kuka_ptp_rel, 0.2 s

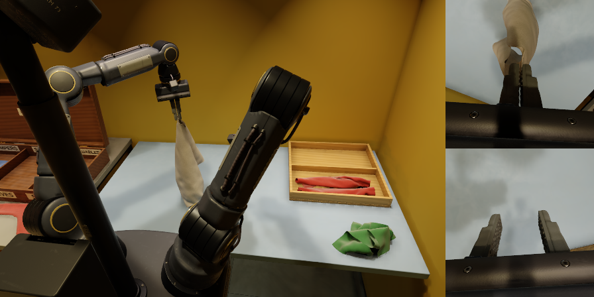R joints 26 15 13 117 -5 34 -101, 424 -253 994, 25 28 -93, 97 -5 25, 43. L joints -18 43 28 60 -33 94 -115, 508 0 1169, -1 -2 -100, -37 93 -2, 2. Torso joints 564. Base. Camera -360 -339 1634, 81 17 -56, 16 -98 -7

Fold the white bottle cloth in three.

R: PTP_REL {A1 -0.10, A2 -0.41, A3 -0.28, A4 0.39, A5 -0.80, A6 -0.44, A7 0.35}
R: GRIP(40.1)
L: PTP_REL {A1 4.76, A2 -4.75, A3 0.46, A4 8.25, A5 0.85, A6 -5.16, A7 -1.32}
L: GRIP(0.0)
